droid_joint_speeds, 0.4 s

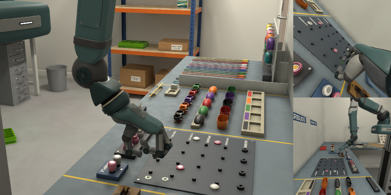R joints -24 62 126 -48 0, 443 183 839, 3 2 -100, 92 39 4, 12, tips 18 28 107, 17 66 108, 7 43 74. Torso joints 792. Camera 861 -394 1227, -56 77 -32, 81 59 1

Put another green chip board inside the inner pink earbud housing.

[0.11, 0.15, -0.14, 0.00, 0.00, 0.88, 0.000, 0.000, 0.000, 0.000, 0.000, 0.000, 0.000, 0.000, 0.000, 0.000]
